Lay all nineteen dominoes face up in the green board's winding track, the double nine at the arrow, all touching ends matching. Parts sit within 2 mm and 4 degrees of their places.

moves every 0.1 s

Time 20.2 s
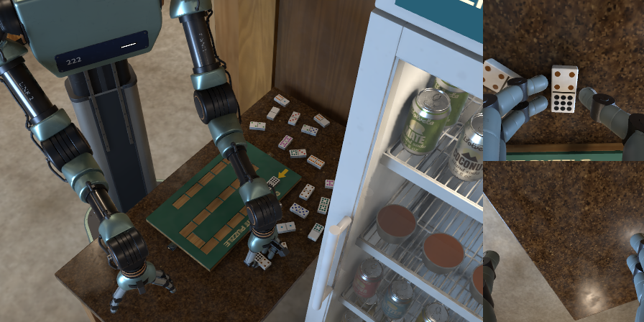C551 R439822403500600500591500542126t500425646i512574647m488574647e395757469 L514844442500600500429500429029t500523645i512477646m488477646e482761511

L499503501i500504500m500504500
L499500501t500497501i500504501m500504501
Lt500496500i500504500m500504500
Lt500501500i500501500m500501500
Lt500496499i500503499m500503499
Lt500492497i500506498m500506498
Lt500489496i500507497m500507497
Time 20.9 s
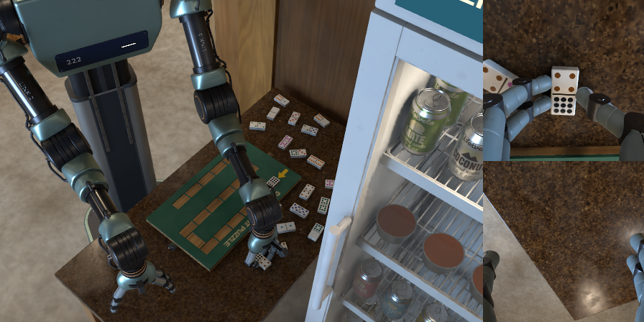C551 R439822403500600500591500542126t500425646i512574647m488574647e395757469 L514844442500600500429500429023t500520645i512481647m488481647e482761511

L499497501
L500490501t500489497i500508498m500508498
L500483502t500490497
L500483508500505500500
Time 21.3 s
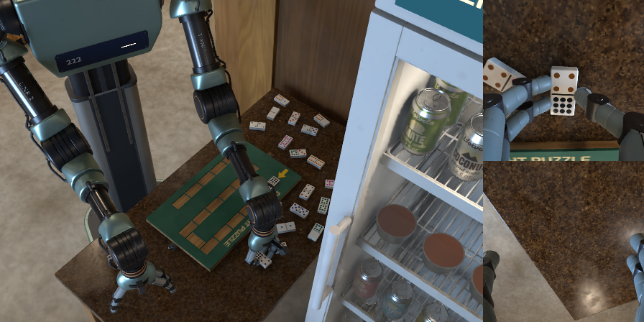C551 R439822403500600500591500542126t500425646i512574647m488574647e395757469 L514841442500600500429500429021t500519645i512481646m488481646e482762513

L500489516500512500500i500509497m500509497
L500493528500520500500
L501494537500527500500
L501496544501533501500
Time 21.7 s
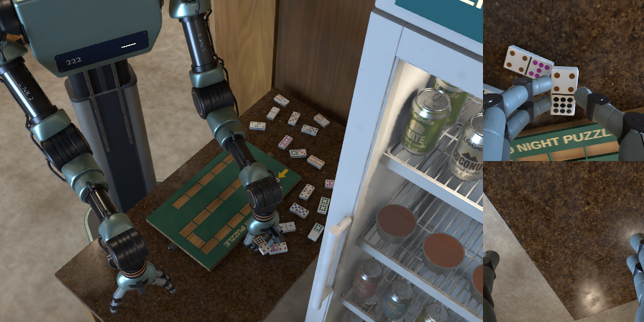C551 R439822403500600500591500542126t500425646i512574647m488574647e395757469 L514838450500600500416500446021t500519645i512481646m488481646e480769524

L501498547501536500500
L500499548500538500500
L501498550500539500500
L502495550501538500500
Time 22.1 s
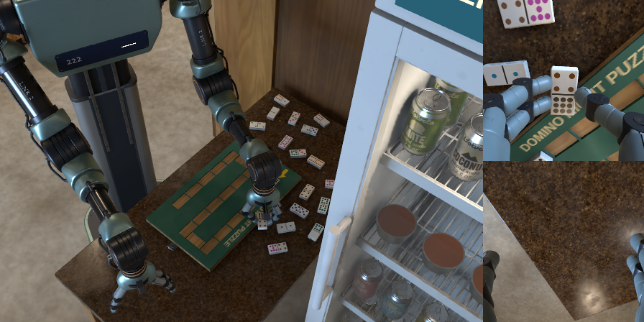C551 R439822403500600500591500542126t500425646i512574647m488574647e395757469 L515837472500600500400500504021t500519645i512481646m488481646e479774544

L502493549501537500500
L501491546501535501500
L501491540500531501500
L500492531500524500500
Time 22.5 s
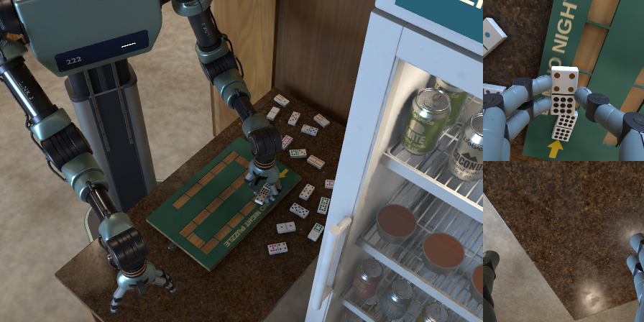C551 R439822403500600500591500542126t500425646i512574647m488574647e395757469 L516834492500600500415500552021t500519645i512481646m488481646e483773565

L500494521500516500500
L500496510501508500500
L499498503501503500500
L499499500
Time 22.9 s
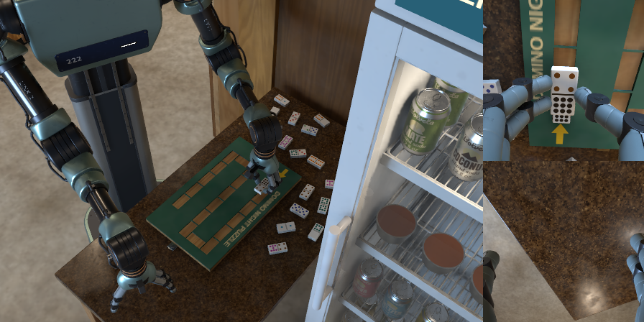C551 R439822403500600500591500542126t500425646i512574647m488574647e395757469 L516832497500600500424500565021t500519645i512481646m488481646e485772571

hold
L499500500
L495507497499500500500
L492514493
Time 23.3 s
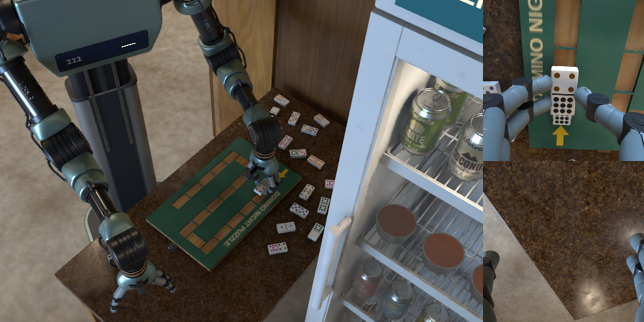C551 R439822403500600500591500542126t500425646i512574647m488574647e395757469 L515834497500600500424500565021t500519645i512481646m488481646e484772570

L493516494
L497514498t500492497i500506498m500506498
L499510501t500497499i500502499m500502499
L500505501t500501500i500499500m500499500
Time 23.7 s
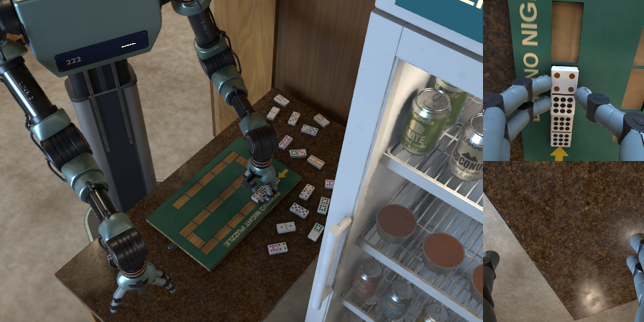C551 R439822403500600500591500542126t500425646i512574647m488574647e395757469 L514840495500600500424500565022t500520645i512481646m488481646e481774567

L499502501t500502500i500498500m500498500
Lt500503500i500497500m500497500
Lt500504500i500496500m500496500
Lt500507500i500494500m500494500
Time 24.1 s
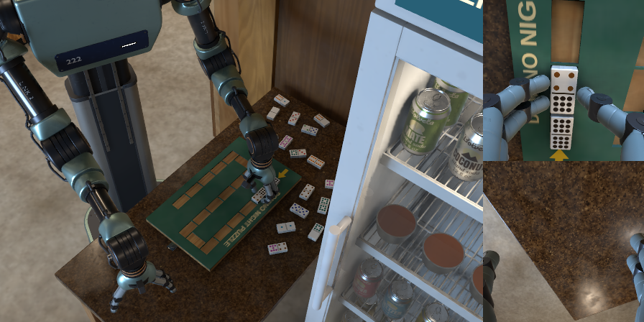C551 R439822403500600500591500542126t500425646i512574647m488574647e395757469 L514841495500600500424500565028t500523645i512478646m488478646e481774567

Lt500505500
Li500497500m500497500
L499498501
L499491501
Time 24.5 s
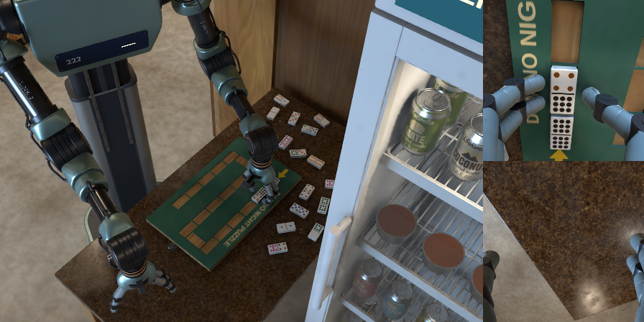C551 R439822403500600500591500542126t500425646i512574647m488574647e395757469 L514841495500600500424500565037t500528645i512474646m488474646e481774567

L501485501
L507485502
L515488503500499500500
L527491504500497500500
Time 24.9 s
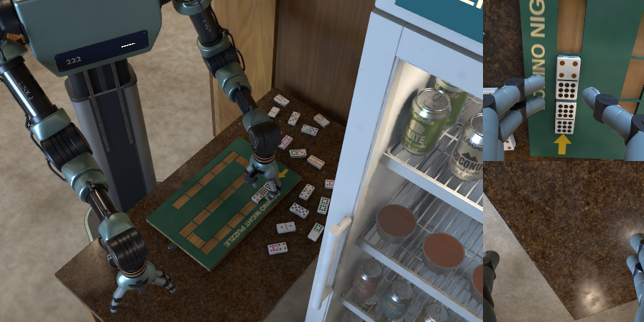C551 R439822403500600500591500542126t500425646i512574647m488574647e395757469 L516836495500600500424500565037t500528645i512474646m488473646e485772569

L537493506500496500500
L545496507500495500500
L548498508500494500500
L545500507499495500500
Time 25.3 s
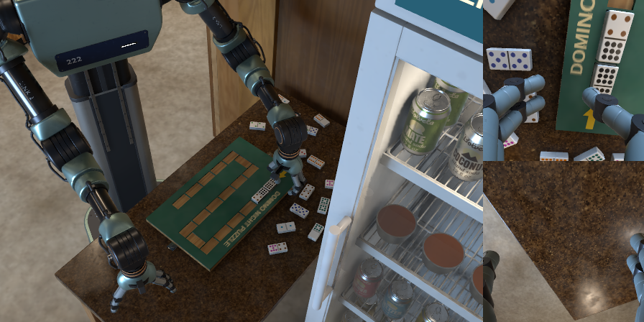C551 R439822403500600500591500542126t500425646i512574647m488574647e395757469 L535834498500600500419500559037t500528645i512474646m488473646e500766569

L540501507499496500500
L531502505500497499500
L521502503500498499500
L510501502
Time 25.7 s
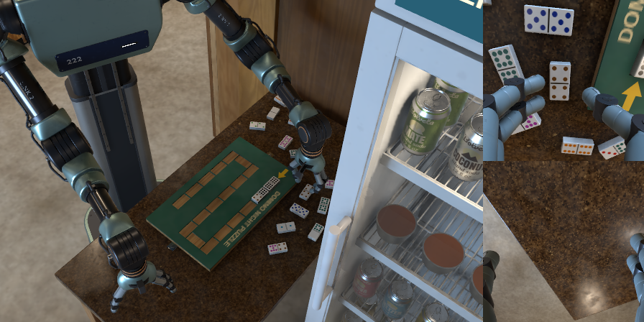C551 R439822403500600500591500542126t500425646i512574647m488574647e395757469 L549835500500600500416500555037t500528645i512474646m488473646e507762567

hold
hold
hold
hold
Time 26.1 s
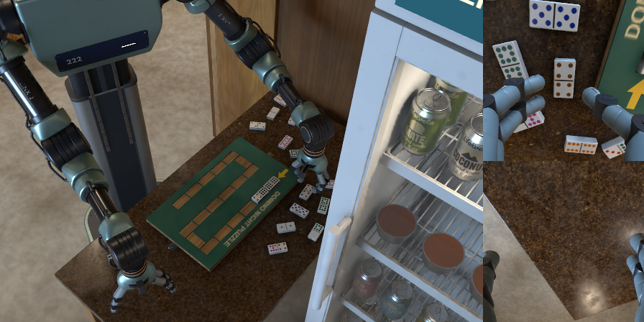C551 R439822403500600500591500542126t500425646i512574647m488574647e395757469 L550835500500600500416500555037t500528645i512474646m488473646e508762567

hold
L498498500
hold
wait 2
L498509501500499500500t500499500i500501500m500501500
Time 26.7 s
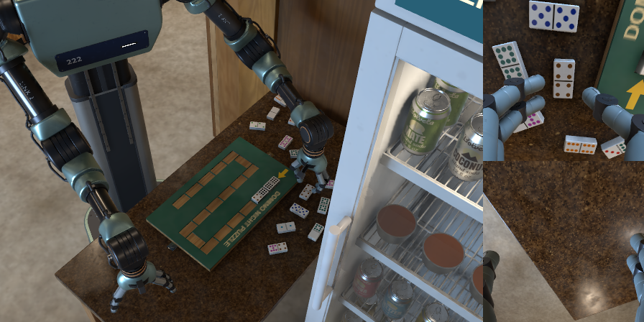C551 R439822403500600500591500542126t500425646i512574647m488574647e395757469 L550835500500600500416500555037t500528645i512474646m488473646e508762567

L499518501t500495499i500504499m500504499
L499519501501499500500t500499500i500501500m500501500
L499515500t500495499i500504499m500504499
L499509500t500496501i500504501m500504501
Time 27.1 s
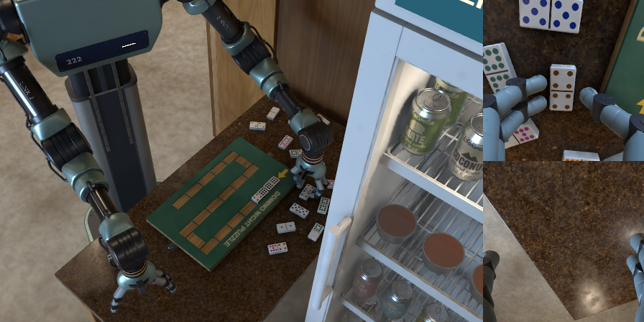C551 R439822403500600500591500542126t500425646i512574647m488574647e395757469 L550843500500600501416499554032t500525645i512476646m488476646e505764563

L499504501
L499500501t500496501i500504501m500504501
Lt500495500i500505500m500505500
Lt500494500i500506500m500506500
Lt500497499i500503499m500503499
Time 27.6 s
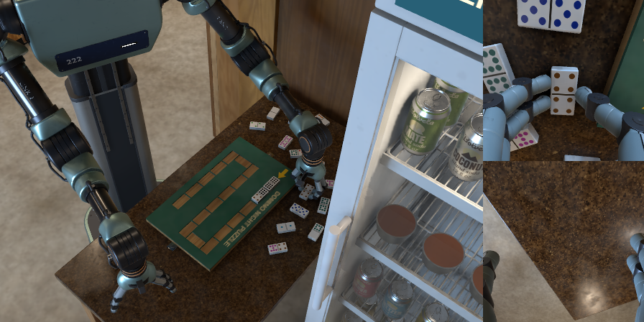C551 R439822403500600500591500542126t500425646i512574647m488574647e395757469 L550844500500600501416500554023t500520647i512481648m488480648e505765563

Lt500493497i500505498m500505498
Lt500489495i500508497m500508497
L499497501t500488495m500509497
L499488501t500488496i500509497
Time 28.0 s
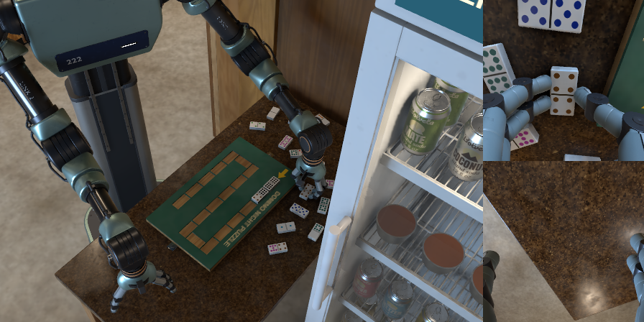C551 R439822403500600500591500542126t500425646i512574647m488574647e395757469 L550844500500600501416500554021t500519645i512481647m488481647e505765563

L497480500m500510497
L492482498499501500500i500510497
L485488496
L474491492500502500500
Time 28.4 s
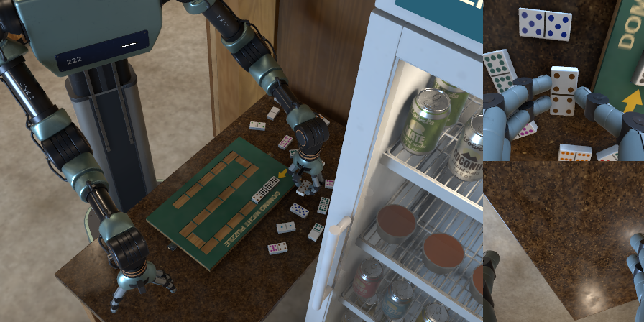C551 R439822403500600500591500542126t500425646i512574647m488574647e395757469 L546837499500600500416500554021t500519646i512481647m488481647e505764566

L464491489500504500500
L457493487500504500500
L454497486500504500500
L453499485500504500500
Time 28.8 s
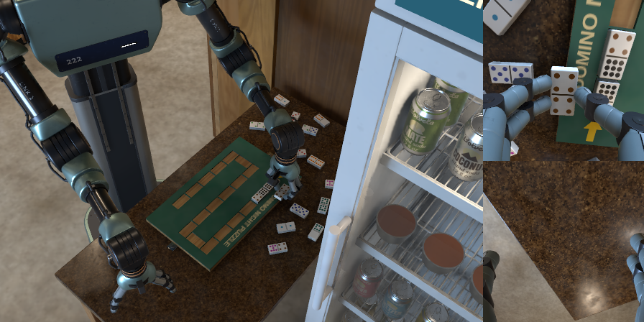C551 R439822403500600500591500542126t500425646i512574647m488574647e395757469 L528836493500600499420500559021t500519646i512481647m488481647e495769566

L452498486500505500500
L455495487500504500500
L461492488500504500500
L471492491500503501500
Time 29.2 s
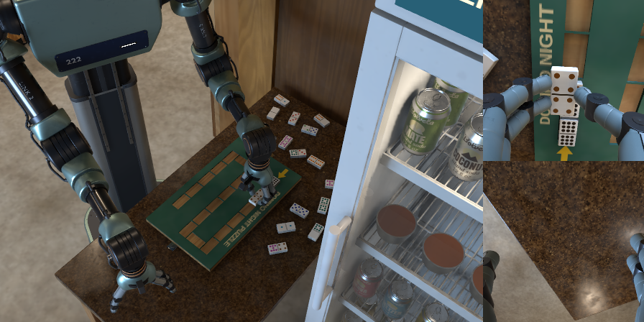C551 R439822403500600500591500542126t500425646i512574647m488574647e395757469 L510834488500600499423500564021t500519646i512481647m488481647e479775561

L480494494500502501500
L489496497
hold
hold
hold
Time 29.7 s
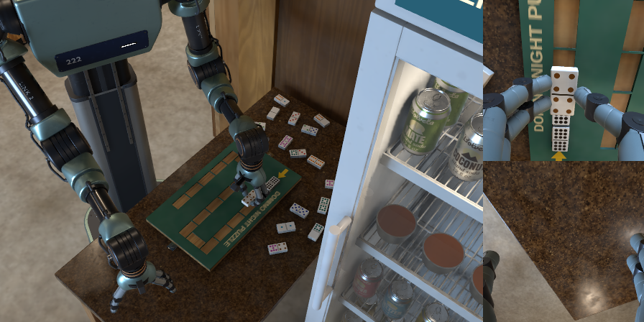C551 R439822403500600500591500542126t500425646i512574647m488574647e395757469 L506832486499600500424500565021t500519646i512481647m488481647e474776559

hold
hold
L500499501
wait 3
L495507497500500499500
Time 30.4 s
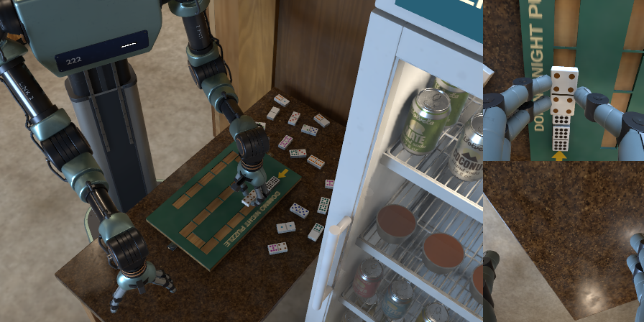C551 R439822403500600500591500542126t500425646i512574647m488574647e395757469 L507833486499600500424500565021t500519646i512481647m488481647e474776560

L492515493500500498500
L493516494
L497514498499500499500t500491497i500507498m500507498
L499510501t500497499i500502499m500502499
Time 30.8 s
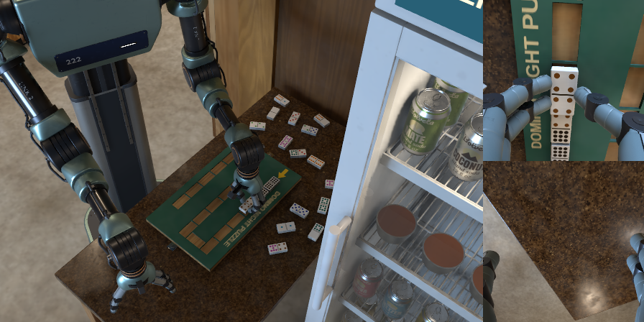C551 R439822403500600500591500542126t500425646i512574647m488574647e395757469 L505839484501600499424501565021t500519646i512481647m488481647e470776557

L500506502t500501500i500499500m500499500
Lt500502500i500498500m500498500
Lt500503500i500497500m500497500
Lt500505500i500496500m500496500
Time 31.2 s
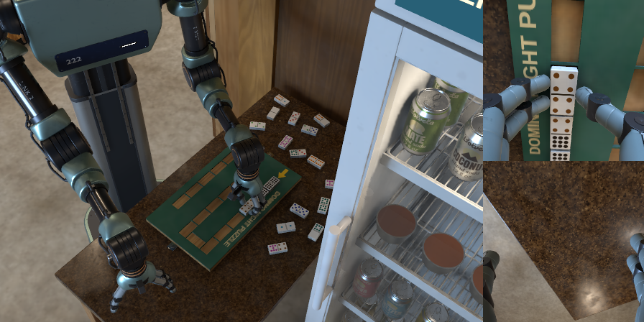C551 R439822403500600500591500542126t500425646i512574647m488574647e395757469 L505841484501600499424502565025t500521646i512478647m488478647e470776557

Lt500508500i500494500m500494500
Lt500509500m500496500
Lt500507500i500497500
L499498500t500505500
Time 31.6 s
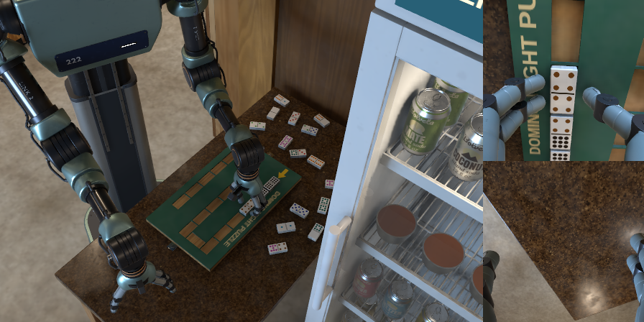C551 R439822403500600500591500542126t500425646i512574647m488574647e395757469 L505841484501600499424502565039t500529645i512473647m488474647e470776557

L499492500
L500485499t500499500
L504485494500503500500t500497500
L509488486500508500500
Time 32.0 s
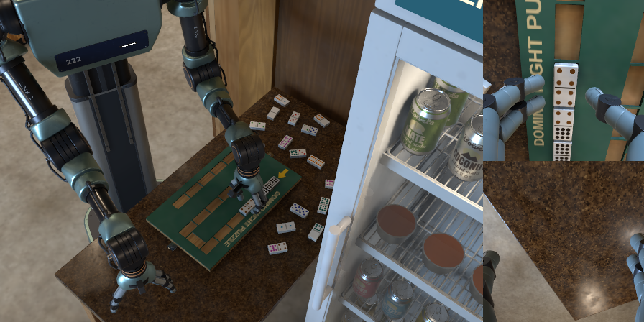C551 R439822403500600500591500542126t500425646i512574647m488574647e395757469 L505836483501600499425502566040t500530645i512473647m488474647e471776556

L515492476501514500500
L521493466501519500500t500499500
L525496459501524500500t500499500
L527498457500525500500
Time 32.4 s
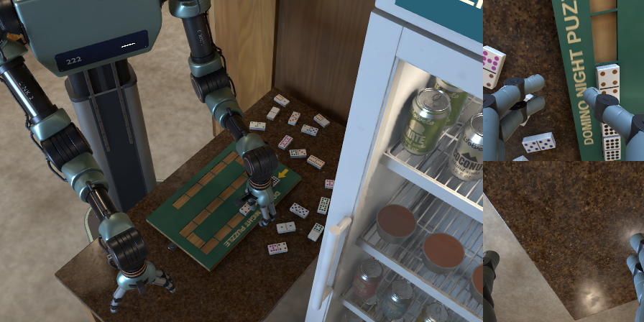C551 R439822403500600500591500542126t500425646i512574647m488574647e395757469 L514834470501600500445500584038t500528645i512473647m488474647e478774542

L526500458500524500500
L523501463500522500500
L517501471500517500500
L511501482499511500500
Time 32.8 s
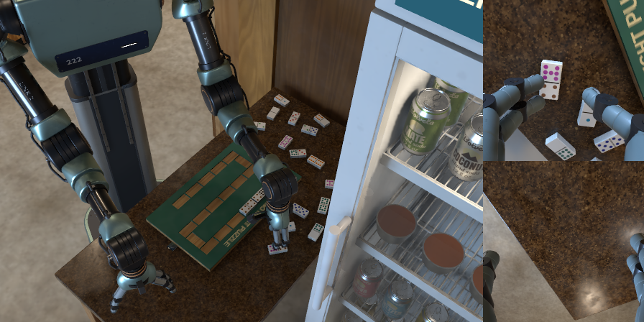C551 R439822403500600500591500542126t500425646i512574647m488574647e395757469 L523835455500600500471500596038t500528645i512473647m488473647e487767524

L506500491499506500500
hold
hold
hold
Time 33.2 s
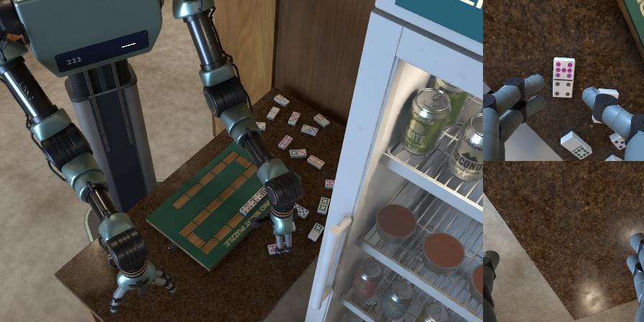C551 R439822403500600500591500542126t500425646i512574647m488574647e395757469 L526835451500600500479500598038t500528645i512473647m488473647e488765521

L498509500t500497500i500503499m500503499
L498518500500501499500t500497499i500504499m500504499
L498520501t500498500i500503500m500502500
L499515501t500497500i500503500m500503500
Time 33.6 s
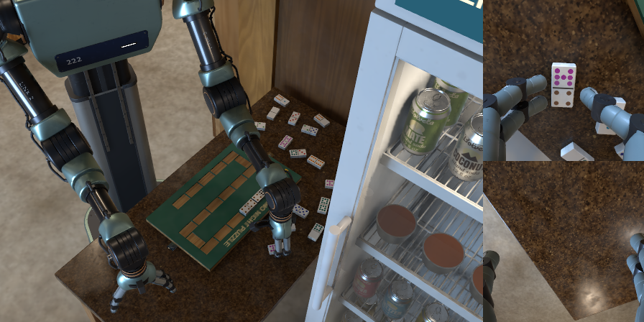C551 R439822403500600500591500542126t500425646i512574647m488574647e395757469 L525842451500600500480500598032t500525645i512476646m488476646e488764520

L499509501i500503500m500503500
L499503500t500496500i500505500m500505500
Lt500496500i500505500m500505500
Lt500496500i500505500m500505500
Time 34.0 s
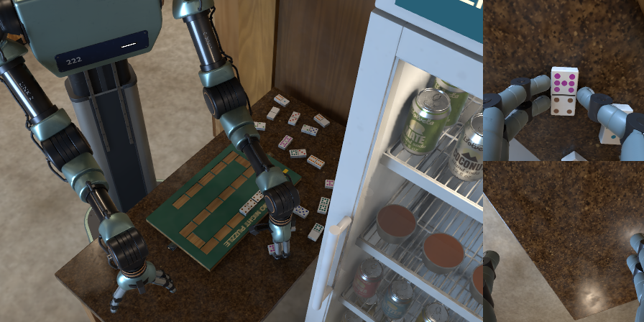C551 R439822403500600500591500542126t500425646i512574647m488574647e395757469 L525844451501600500480500598025t500522645i512480647m488480647e488764519

Lt500501500i500505500m500505500
Lt500497499i500502499m500502499
Lt500493497i500504498m500505498
Lt500487496i500506497m500506497
L500498501
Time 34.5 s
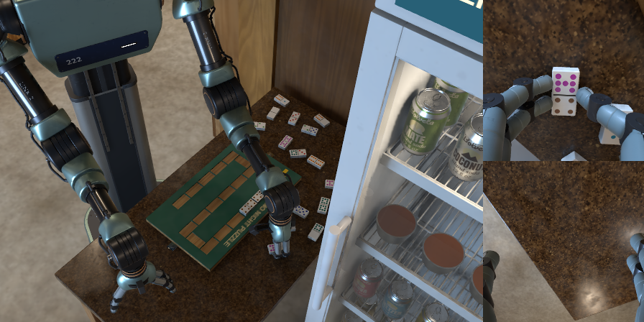C551 R439822403500600500591500542126t500425646i512574647m488574647e395757469 L525844451501600500480500598022t500521645i512482646m488482646e488764519

L500490501i500507498m500507498
L498482502500499500500t500491497i500508498m500508498
L493484506500496500500
L487490512500492500500m500509497
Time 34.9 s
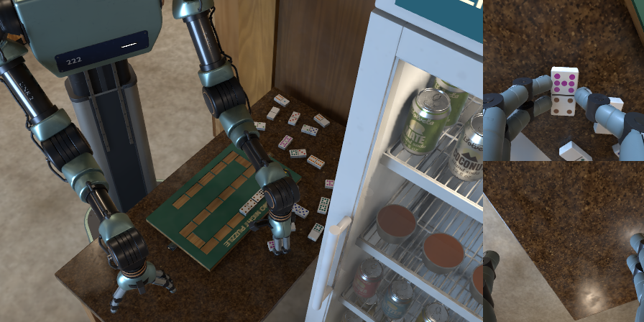C551 R439822403500600500591500542126t500425646i512574647m488574647e395757469 L525840452501600500478500598021t500520645i512481646m488481647e487765522

L478493520500486500500
L471493526500480500500
L464493531500476501500
L461491534500474501500
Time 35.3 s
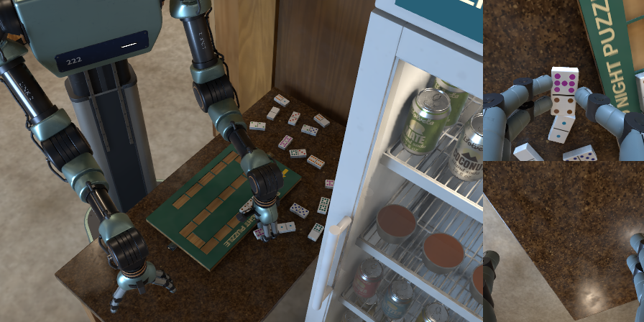C551 R439822403500600500591500542126t500425646i512574647m488574647e395757469 L515837460501600500456501590021t500520645i512481647m488482646e478772534

L463491533500475500500
L468492529500478500500
L476493521501484501500
L482493515501489501500
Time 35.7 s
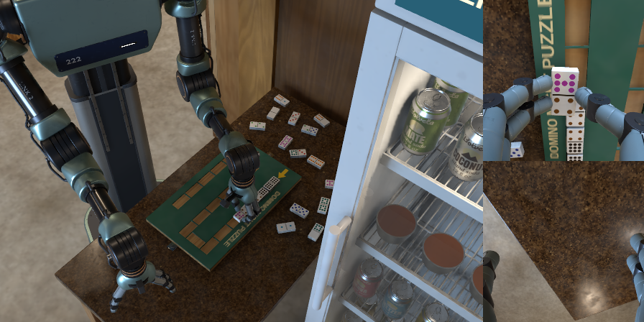C551 R439822403500600500591500542126t500425646i512574647m488574647e395757469 L500833474500600499427500568021t500520645i512482647m488482646e466776547

L492495507500494500500
L497498503
hold
hold
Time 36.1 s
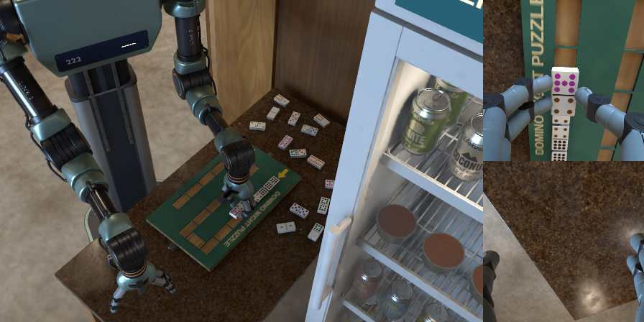C551 R439822403500600500591500542126t500425646i512574647m488574647e395757469 L498832476500600499423500564021t500520645i512482647m488482646e464776549

L494507496501501500500
L491515492500502499500
L493516494
L497514498t500493498i500506498m500506498
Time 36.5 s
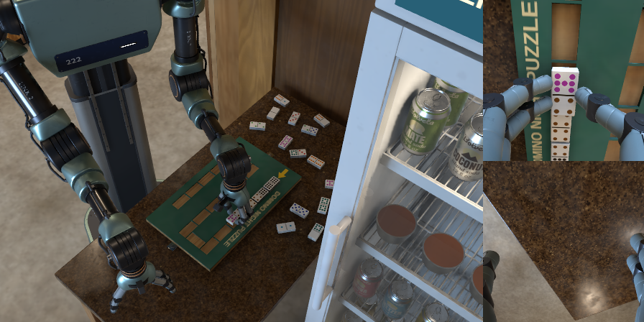C551 R439822403500600500591500542126t500425646i512574647m488574647e395757469 L495838473501600500425501566021t500520645i512482647m488482646e462776546

L499510500t500498499i500502499m500502499
L500505501t500501500i500499500m500499500
Lt500502500i500498500m500498500
Lt500503500i500497500m500497500
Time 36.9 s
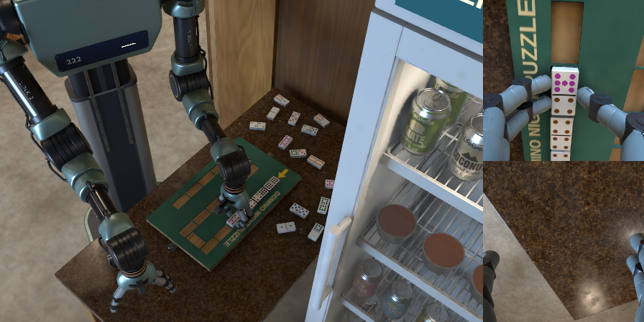C551 R439822403500600500591500542126t500425646i512574647m488574647e395757469 L495841473501600500425501566025t500522645i512480647m488480647e462776546

L499500501t500504500i500496500m500496500
Lt500505500i500494500m500494500
hold
Lt500503500i500495500
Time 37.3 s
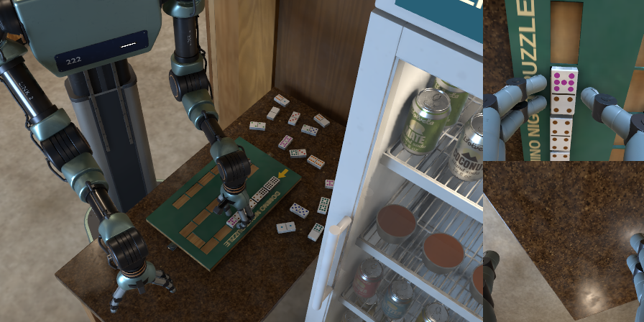C551 R439822403500600500591500542126t500425646i512574647m488574647e395757469 L495841473501600500425501566035t500527645i512475646m488475647e462776546

L500498501t500502500m500498500
L500491501i500497500
L501485500i500499500
L507485499i500501500
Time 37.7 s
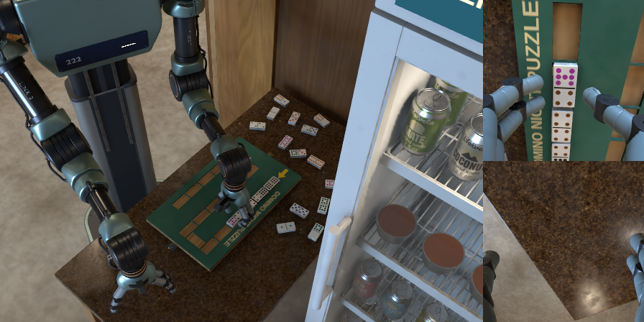C551 R439822403500600500591500542126t500425646i512574647m488574647e395757469 L496837473501600499425501566039t500528645i512472647m488473647e462776546

L515488498500499500500
L527491496500497500500
L537494495500497500500
L544496494500497500500
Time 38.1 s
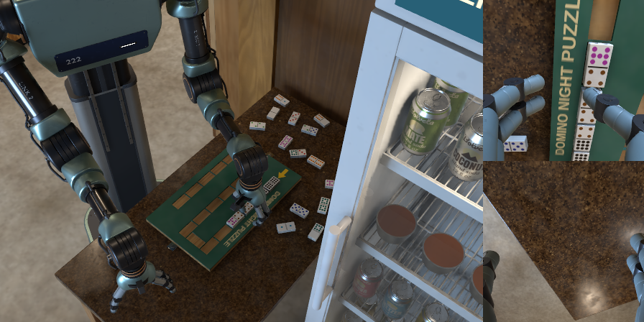C551 R439822403500600500591500542126t500425646i512574647m488574647e395757469 L509834471501600500422501563038t500528645i512473647m488473647e472775544

L549498494500496500500
L551498494500495500500
L551498493500496500500
L549499493500496500500
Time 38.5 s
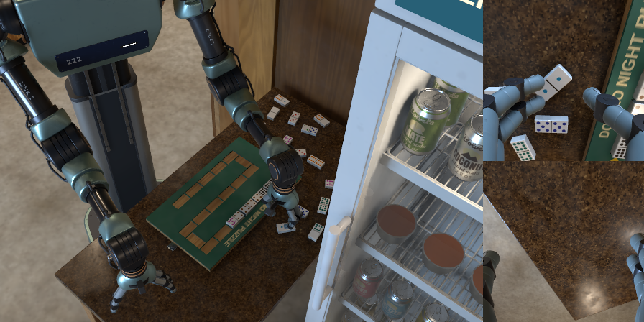C551 R439822403500600500591500542126t500425646i512574647m488574647e395757469 L531834468500600500419500558038t500528645i512473647m488473647e489770539

L550499493500496500500
L546500494500497500500
L542500494499497500500
L529502496499497500500
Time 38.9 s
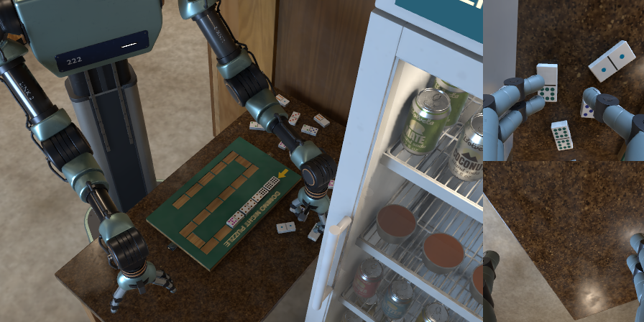C551 R439822403500600500591500542126t500425646i512574647m488574647e395757469 L550835466499600500416499554038t500528645i512473647m488473647e502762530

L519501498
L509500499
L503498500500500499500
hold
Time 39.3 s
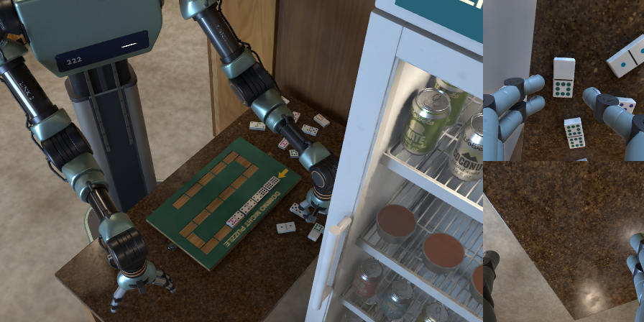C551 R439822403500600500591500542126t500425646i512574647m488574647e395757469 L554835465499600500415499553038t500528645i512473647m488473647e506758526

hold
L498499501
hold
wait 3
L498508500t500499500i500501500m500501500
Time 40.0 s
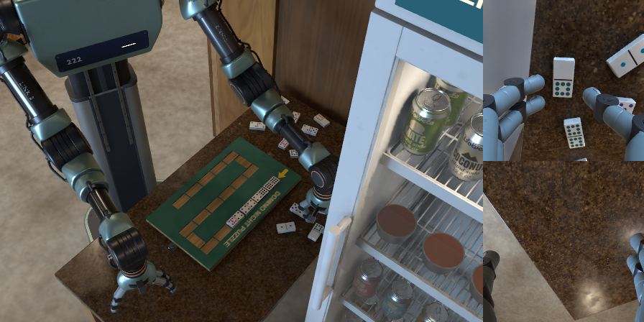C551 R439822403500600500591500542126t500425646i512574647m488574647e395757469 L554836465500600500415500553038t500528645i512473647m488473647e505758526

L498517500t500496499i500504499m500504499
L498519500t500499500i500501500m500501500
L498515500t500496499i500503499m500503499
L498509500t500498501i500502501m500502501
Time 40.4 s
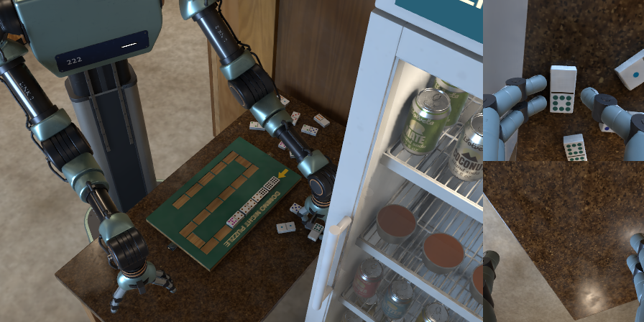C551 R439822403500600500591500542126t500425646i512574647m488574647e395757469 L553844465499600500415499553033t500525645i512476646m488476646e505756522

L499503501t500497501i500504501m500504501
Lt500497501i500504501m500504501
L499498501t500495500i500505500m500505500
Lt500495500i500506500m500506500
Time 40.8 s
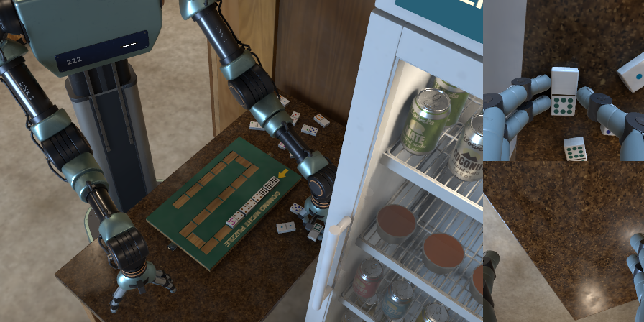C551 R439822403500600500591500542126t500425646i512574647m488574647e395757469 L553844465500600500415500553024t500521646i512480647m488480647e505756521

L499498501500500499500t500495500i500506500m500506500
Lt500497499i500502499m500502499
Lt500493497i500505498m500505498
L498497501t500489495i500507496m500508496
